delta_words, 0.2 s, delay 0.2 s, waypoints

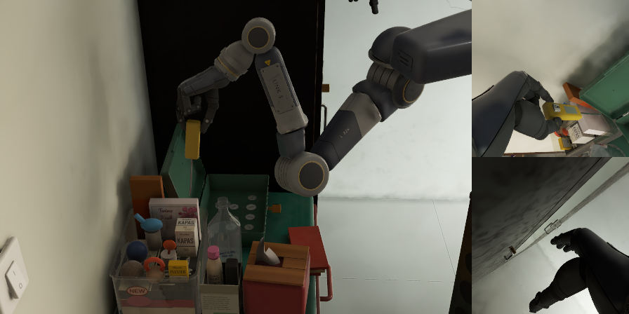R 326 556 1681, 0 100 0, -35 0 94, 96, tips 15 -12 123, 21 106 124, 4 106 125, -13 107 122, -28 104 102. L -112 644 1184, -15 96 -23, 99 13 -10, 14, tips 15 -28 124, 15 -68 125, 7 -44 64, -10 -42 57, -21 -41 51. Camera 984, -2 52 85, 100 4 0

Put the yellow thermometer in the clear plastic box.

R away 1 L left 16 up 4 near 12 tipnear 1 tipright 2 close 14t500490497i501509498m500500500r500500500l501500501
